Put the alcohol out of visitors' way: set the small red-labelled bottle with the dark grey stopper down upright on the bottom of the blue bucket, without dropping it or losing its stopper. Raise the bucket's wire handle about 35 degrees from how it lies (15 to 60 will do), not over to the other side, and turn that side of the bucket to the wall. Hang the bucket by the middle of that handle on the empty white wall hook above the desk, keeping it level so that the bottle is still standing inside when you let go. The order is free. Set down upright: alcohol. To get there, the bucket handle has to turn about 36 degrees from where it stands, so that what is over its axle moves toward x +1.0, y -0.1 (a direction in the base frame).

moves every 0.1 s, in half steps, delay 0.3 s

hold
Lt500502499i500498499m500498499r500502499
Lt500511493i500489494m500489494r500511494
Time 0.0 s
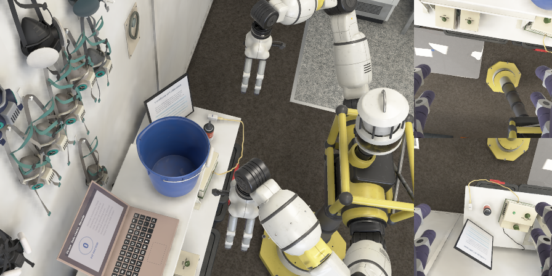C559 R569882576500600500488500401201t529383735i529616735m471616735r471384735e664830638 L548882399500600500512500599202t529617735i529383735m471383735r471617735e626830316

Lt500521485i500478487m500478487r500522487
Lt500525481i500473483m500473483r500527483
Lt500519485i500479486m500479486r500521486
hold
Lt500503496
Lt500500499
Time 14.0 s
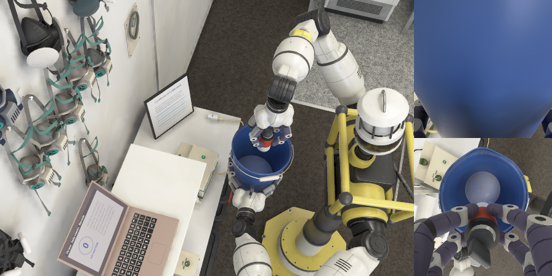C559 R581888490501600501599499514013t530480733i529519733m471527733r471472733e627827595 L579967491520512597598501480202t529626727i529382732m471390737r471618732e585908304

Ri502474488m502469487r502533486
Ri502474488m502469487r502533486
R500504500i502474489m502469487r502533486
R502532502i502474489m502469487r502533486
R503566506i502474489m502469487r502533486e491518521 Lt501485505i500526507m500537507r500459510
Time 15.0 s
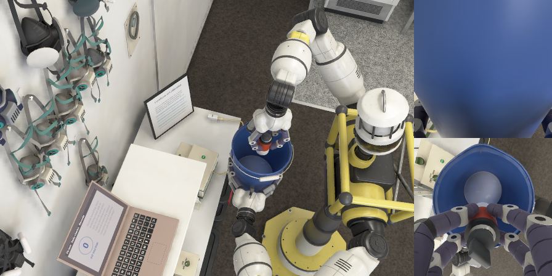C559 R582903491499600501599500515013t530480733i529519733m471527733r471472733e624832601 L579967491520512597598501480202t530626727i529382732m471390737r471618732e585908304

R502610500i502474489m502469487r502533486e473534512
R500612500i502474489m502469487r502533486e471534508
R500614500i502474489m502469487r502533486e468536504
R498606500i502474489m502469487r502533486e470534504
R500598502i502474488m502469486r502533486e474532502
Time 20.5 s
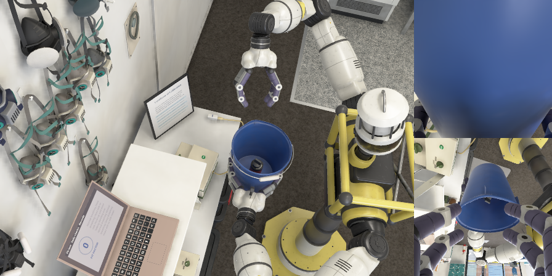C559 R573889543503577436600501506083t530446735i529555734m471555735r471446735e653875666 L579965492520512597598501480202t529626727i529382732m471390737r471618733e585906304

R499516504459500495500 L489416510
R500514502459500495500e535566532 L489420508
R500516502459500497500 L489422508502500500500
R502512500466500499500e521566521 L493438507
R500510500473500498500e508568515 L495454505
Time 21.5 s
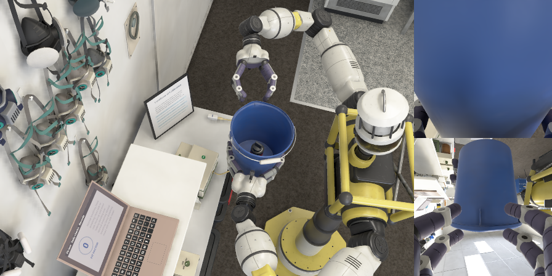C559 R572891546505529404600500506083t530446735i529555734m471555735r471446735e664910680 L575933495520513597598500480202t530626727i529382731m471390737r471618733e590883306

R502506498484500498500e496564501 L494468503e504488499
R500506500484500498500e496566499 L496468503e506492499
R498506500484498498500e495566497 L495468505e506488501
R500506500482498500500e493568493 L497466505e508480503
R502506498482498500500e495570493 L497462505r500454510e509476505
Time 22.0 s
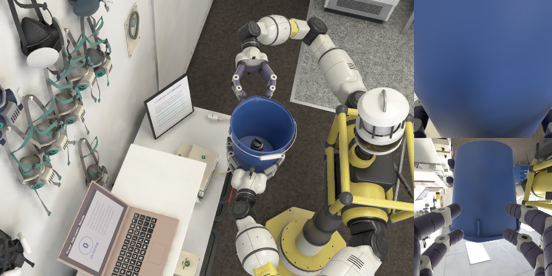C559 R572892546505516401600500505083t530446735i529555734m471555735r471446735e663926681 L574925496520512597598500480202t530626727i529382731m471390737r471618733e591879307

R502508500482498498500e497574490 L494458503e510476503
R500506500488498498500e497552490 L496470503e506482503
Le502492502
hold
hold
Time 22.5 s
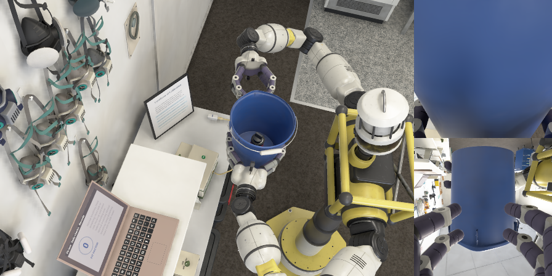C559 R572893546506502400600501506083t530446735i529555734m471555735r471446735e663942679 L572916497520512597598500480202t530626727i529382731m471390737r471618733e594873308

R500500500498500500500
Rt500490502i500510502m500510501r500490501
Rt500465501i500538500m500538500r500461500 L500498500
Rt500430490i500566492m500569491r500430491
R500500498t500428480i500572482m500577481r500423481
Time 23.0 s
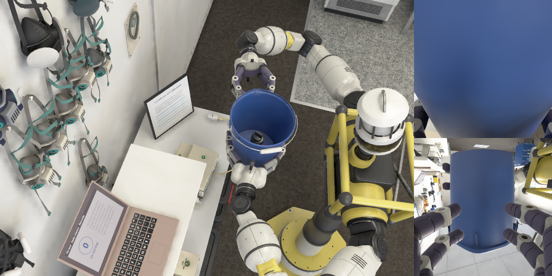C559 R572893546506500400600501506084t530445735i529555735m471555735r471446735e662943678 L572915497520512597598500480202t530626727i529382731m471390737r471618733e593873308

Rt500448478i500557479m500556479r500444479
Rt500475486
Ri500513493
hold
Rt500498497
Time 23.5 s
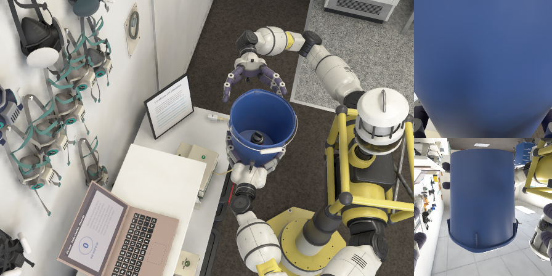C559 R572893546506499400600501506201t530365720i529641719m471643718r471357718e662943678 L572915497520512597598500480202t530626727i529382731m471390737r471618733e593873308

Rt500500499
R502500486
R504498455e472530484
R505498421502500500500e445554467
R505498402e429570453
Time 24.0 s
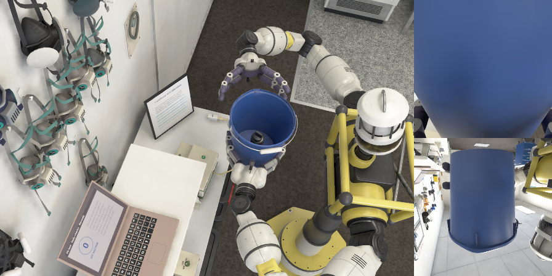C559 R572893545506500400600501506201t530353712i529648715m471647715r471352715e662944678 L572915497520512597598500480202t530626727i529382731m471390737r471618733e593873308

R508498396500500498500e422574442 Lt500489503i500522506m500540507
R508498392e418574434
R508498396e427552441
R505498415e448522461 Lt500489504
R505498433e464504475
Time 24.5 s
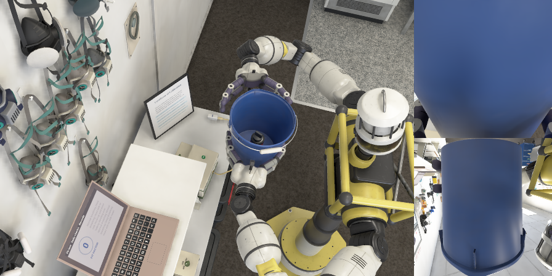C559 R574893521506501400600499506201t530353712i529648715m471647715r471352715e644959666 L573915497520512597598500480202t529626727i529382731m471390737r471618733e593873308

R505500447
R503500459
R501502478
hold
hold
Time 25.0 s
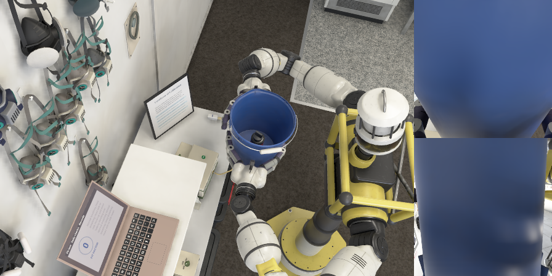C559 R575892505506500400600499506201t530353712i529648715m471647715r471352715e633962658 L572915497520512597598500480202t529626726i529382731m471390737r471618733e593873308

hold
Rt500506505i500494502m500494502r500506502 L500498500
hold
Rt500506505i500494502m500494502r500506502
Rt500504504i500495504m500495504r500505504
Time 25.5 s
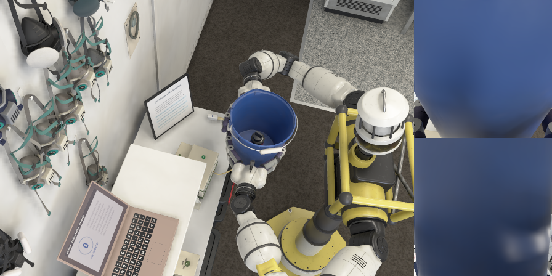C559 R575893503506500400600500506201t530353712i529647715m471647715r471352715e633962658 L572915497520512597598500480202t529626726i529382731m471390737r471618733e593873308

Rt500504504i500495504m500495504r500505504 Li500521506
Rt500504504i500495504r500505504
Rt500505504i500494505m500494505r500506505
Rt500505504i500495504r500505504
Rt500505504i500495504m500495504r500500499
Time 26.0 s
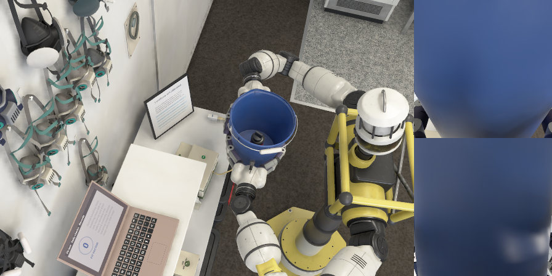C559 R575893503506500400600500506201t530362720i529637721m471637721r471363721e633962658 L572915497520512597598500480202t529626726i529382731m471390737r471618733e593873308

Rt500504503i500494504m500494504r500499498
Rt500504503i500495504m500499501
Rt500504503i500495504
Rt500504503i500495503m500500499
Rt500499499i500494504 Lr500453510
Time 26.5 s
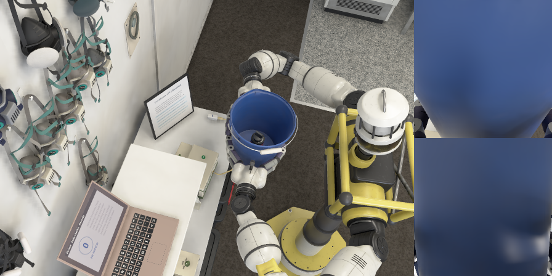C559 R575893503506500400600499506201t530369726i529629727m471632726r471364721e633962658 L572915497520512597598501480202t529626726i529382731m471390737r471618733e593873308

Rt500501500i500498501m500497501
Rt500511504i500483506m500482508r500514507
Rt500524509i500465510m500465513r500532512
Rt500535511i500448512m500449514r500548515 Lt501489504
Rt500534510i500450511m500451513 Lm499541507
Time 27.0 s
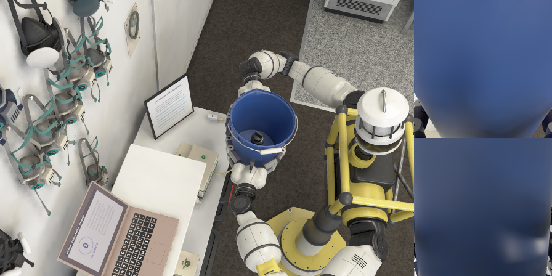C559 R575893503506500400600499506201t530371727i529625730m471631725r471364721e633962658 L572915497520512597598501480202t529626726i529382731m471390737r471618733e593873308

hold
L500498502498498498500
Ri500451510m500452512
hold
L498500500500500500500t500495502i500510503m500521505r500476507
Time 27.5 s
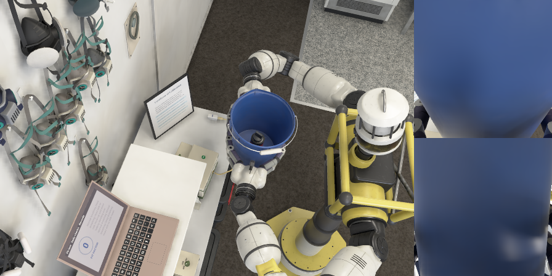C559 R574893503506500400600499506201t530376729i529620732m471627727r471370724e633962658 L572915497520511597598501480202t530624727i529384732m471392737r471616734e593874308

Lt500501500i500501500m500501500r500498500
Lt500503500i500497500m500497500r500503500
Lt500505500i500495500m500495499r500505499
Lt500506498i500489497m500489495r500508497
Lt500513491i500482489m500476485r500520486
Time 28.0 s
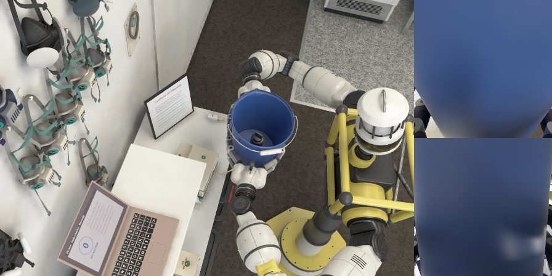C559 R574893503506500400600500506201t530377730i529618732m471625728r471371725e633962658 L572915497520511597598501480202t530624727i529384732m471392737r471617733e593874307

R500496500 Lt500517486i500480486m500474482r500522483
Lt500510492m500481487r500515489
Lt500502499i500493495r500505496
Lm500496498
Rt500531509r500541512 Lt500498502m500498499
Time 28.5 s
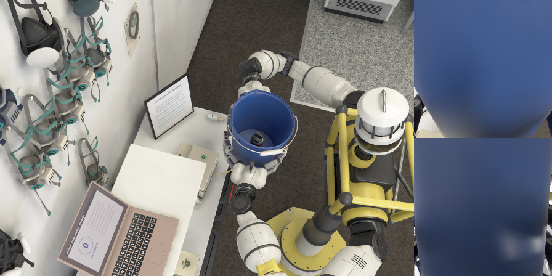C559 R575893503506501400600499506201t530377730i529619732m471625728r471371724e633962658 L572915497520511597598501480202t530642716i529363721m471366722r471638720e593874308

hold
L499498490t500499500
L494496469i500501500
L488492441
L484490415
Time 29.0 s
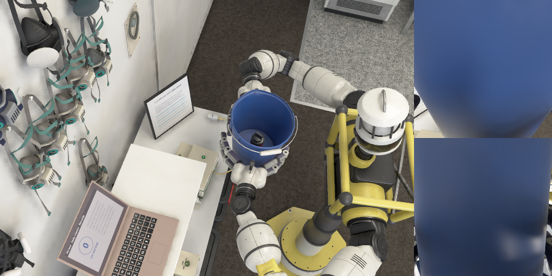C559 R575893503506501400600500506201t530377730i529619732m471625728r471371724e633962658 L572915497520512597598500480202t530641718i529359718m471360719r471640718e594873307

R499494504500504500500 L480486400
R490486517500508500500 L479484392
R481470537498516500500 L477482392
R467456557498528500500e553456549 L474478401498500500500e564496453
R461444570498536500500m500454512r500540512e569438561 L467468420500498500500e552494467
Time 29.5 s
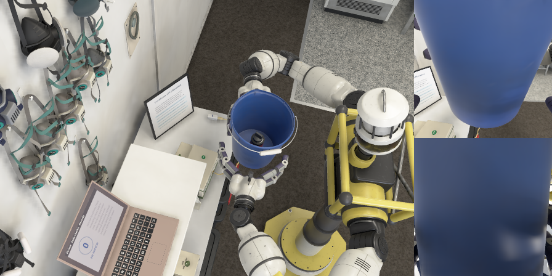C559 R574892505503501400600499503201t530377730i529619732m471625728r471371724e635961660 L568912475519511598598501481202t530640718i529360718m471360719r471640718e608874293

R458438578498538502500e575432561 L455444439502494500500
R460442574500536500500 L444428457504490499500
R453442569498538500500 L433414467506488499500
R452440561498538500500 L436414472508486501500
R446436550498540502500 L436414474510486501500
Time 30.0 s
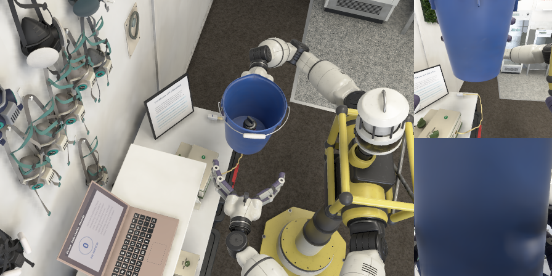C559 R564880520477501403597500477201t530377730i529619732m471625728r471370724e651946673 L560903456515509598599500485202t530640718i529360718m471360719r471640718e621873283

R442434536500542502500e516432514 L438416474510484501500
R443436524498540502500e499440504 L436414472510484501500
R442438520498538502500 L438414474510484501500
R440438520498538502500 L438414474510484499500
R440436518498538502500 L438414474510484501500e506486503
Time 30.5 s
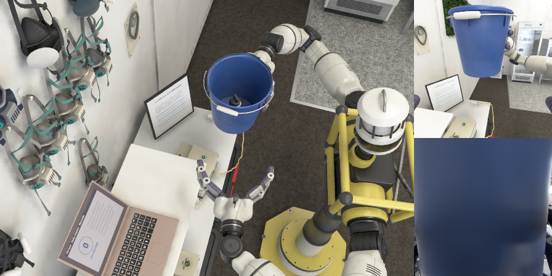C559 R549865533446501416584499446201t530377730i529619732m471625728r471370724e657929678 L543881449504503600600501496202t530640718i529360718m471360719r471640718e624871283

R442436516498538502500 L436414472510482501500e505486503
R440436516498540502500t499532509m500455512r500539511 L432416477512482500500e499486508
R434434517498542502500 L427414484512484500500e490484515
R434432517498542502500 L424420492510486501500
R434432517500540502500 L421428501508488501500
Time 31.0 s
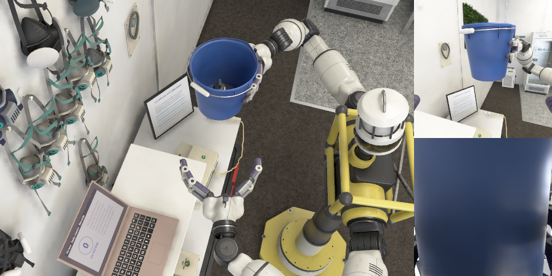C559 R531848540420501440560499420201t530377730i529619732m471625728r471370724e647915673 L524857442490495599600500510202t530640718i529360718m471360719r471640718e625866285

R438436517500538502500 L418432509508490501500
R437438515499538504500 L413432514508490503500
R435438515499540504500 L409430514508490503500
R433432513499542504500 L407426515508490501500
R433432513500542502500 L411430512508490501500
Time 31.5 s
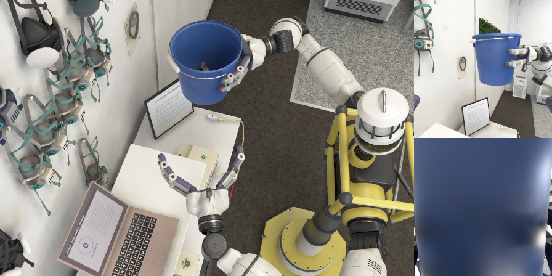C559 R515834545406501467533499406201t530377730i529619732m471625728r471370724e628901659 L505839442484490598599500516202t530640718i529360718m471360719r471640718e616859296

R437434513500540502500 L415432514508488503500
R435436515500540502500 L415432514508488503500
R435440513501538504500 L411434514508488501500
R435438513501538504500e459434409 L411430514508490501500
R435438513501538504500e465432402 L413432516508488501500
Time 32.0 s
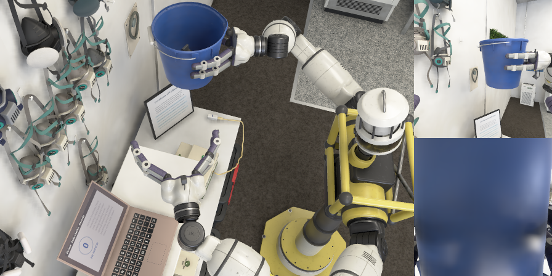C559 R498817551400502501499499400201t530377730i529619732m471625728r471370724e612884638 L482821445479486597598501521202t530640718i529360718m471360719r471640718e603853314

R443442512501536504500e471440407 L423438514508490501500
R460458505501526504500 L439452510508490501500
R476472503501516506500 L454464506
R490488503 L478484505506492501500
R500496500503502504500t500533509r500538511
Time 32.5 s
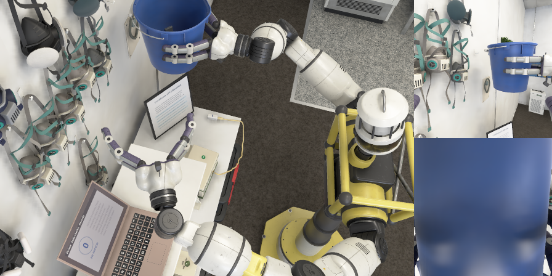C559 R481802556406502533467499406201t530377730i529619732m471625728r471370724e603867615 L460803448475482595597500526202t530640718i529360718m471360719r471640718e590850335

hold
hold
hold
L498500500
hold
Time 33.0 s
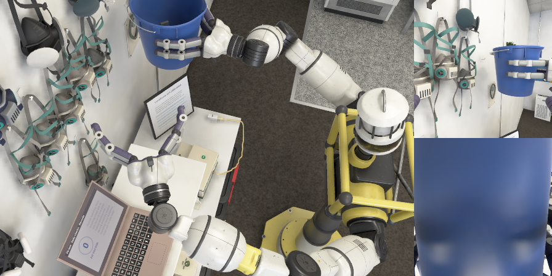C559 R480800556407500536464499407201t530377730i529619732m471625728r471370724e603867612 L457801449472480594596500529202t530640718i529360718m471360719r471640718e589851336

hold
R500498500
hold
hold
hold
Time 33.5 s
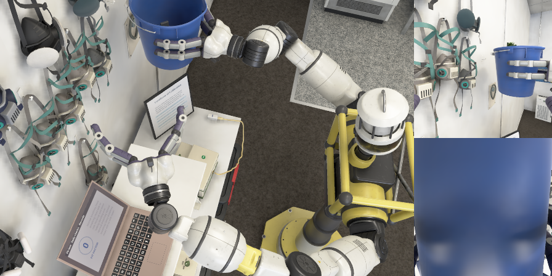C559 R480800556407500536464499407201t530377730i529619732m471625728r471370724e603867613 L457801449471480594596500529202t530640718i529360718m471360719r471640718e589851336

R482500504503500504500
R461502509
R445506513503500504500
R445506513503500506500t499534509m500456511r500537511
R451504511
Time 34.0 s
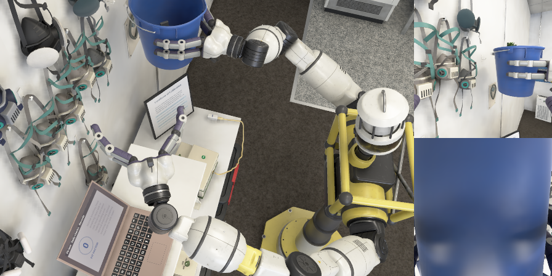C559 R477801557407499536464499407201t530377730i529619732m471625728r471370724e602868612 L457801449471480594596500529202t530640718i529360718m471360719r471640718e589851336

R457506510501498506500
R473520506e497516510
R490538503 L502500500
R500544500
R502540500
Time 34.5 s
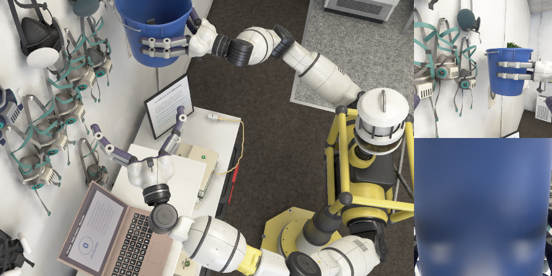C559 R464803560407497537463499407201t530377730i529619732m471626728r471370724e599871610 L457801449471480594596500529202t530640718i529360718m471360719r471640718e589851336

R500534500
R500532500
R496528501
R492526501
R484526504
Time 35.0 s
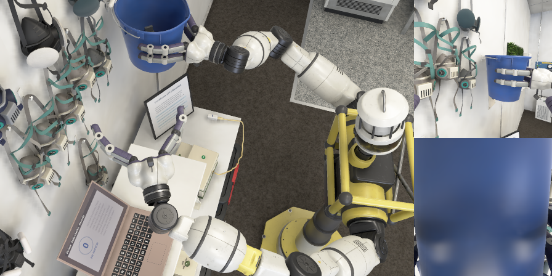C559 R464813561407496536464499407201t530377730i529619732m471626728r471370724e599877615 L457801449471480594596500529202t530640718i529360718m471360719r471640718e589851336

R478526505r500536510
R473522508
R471520506
R473528506e496512503
R478538505
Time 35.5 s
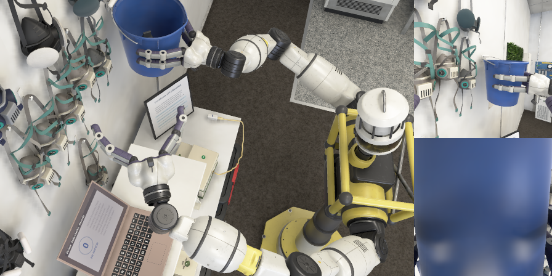C559 R460821562407496536464499407201t530377730i529619732m471626728r471370724e597882615 L457801449471480594596500529202t530640718i529360718m471360719r471640718e589851336

R483540506
R486534504
R494516503
R500504500
hold
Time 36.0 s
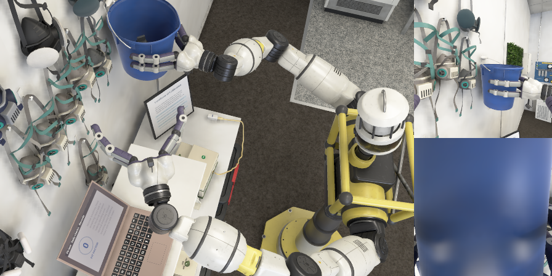C559 R454829563407496536464499407201t530377730i529619732m471626728r471371724e596886616 L457801449471480594596500529202t530640718i529360718m471360719r471640718e589850336

hold
hold
hold
hold
hold
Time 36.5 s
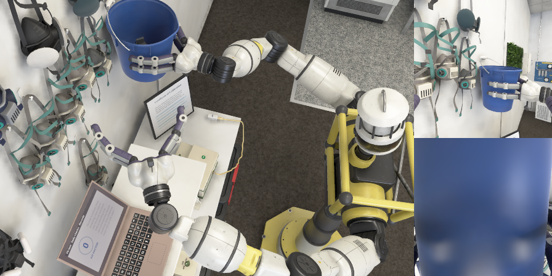C559 R453831563407497536464499407201t529377730i529619732m471626728r471371724e596887617 L457801449471480594596500529202t530640718i529360718m471360719r471640718e589850336

R500500500500500500500t500517506i500476507m500478508r500517507
Rt500499500i500500501m500500501r500500501
Rt500498498i500502500m500502498r500498498
R500500500t500496497i500503500m500503497r500496497
Rt500489491i500512492m500510491r500488494
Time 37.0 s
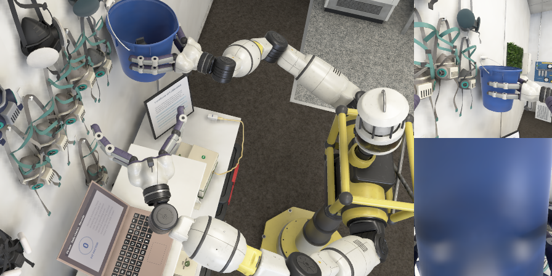C559 R453831563407497536464499407201t530376730i529619732m471626728r471370724e596887616 L457801449471480594596500529202t530640718i529360718m471360719r471640718e589850336

Rt500476481i500531478m500520488r500485493
Rt500482485m500520489
Rt500491492i500515489m500510495
Ri500502499
Rt500501501i500502499
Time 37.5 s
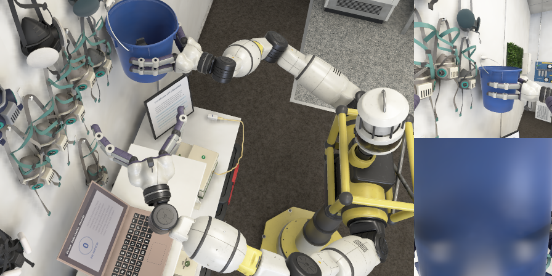C559 R453831563407497536464499407201t530356714i529642719m471643717r471355717e596887617 L457801449471480594596500529202t530640718i529360718m471360719r471640718e589850336

hold
hold
hold
hold
R510500497
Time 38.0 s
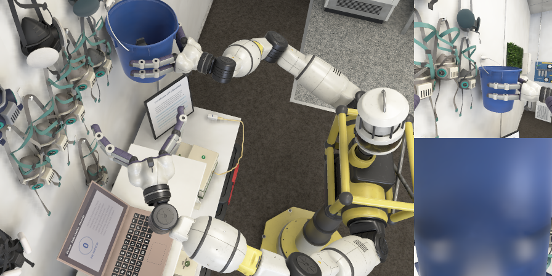C559 R453831563407497536464499407201t530353711i529648715m471648715r471352715e596887617 L457801449471480594596500529202t530640718i529360718m471360719r471640718e589850336

R525502491
R546502482
R565500475e512492516
R583500469e514486516
R600502462
